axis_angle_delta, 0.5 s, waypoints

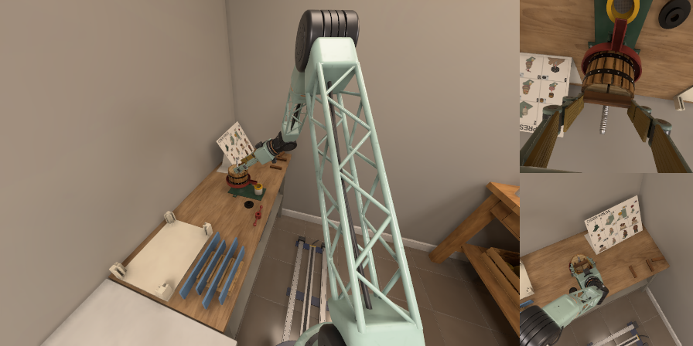R 939 -20 1024, 51 61 -61, -78 63 -2, 94. Base. Head -20 36. Camera 62 180 1601, 76 -28 -58, -34 -94 0

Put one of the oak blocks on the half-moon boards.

position: 0.0 0.0 -0.6; rotation: -0.38 0.06 -0.92 0.1; gripper: 8.5
base: 0.0 0.0 0.0
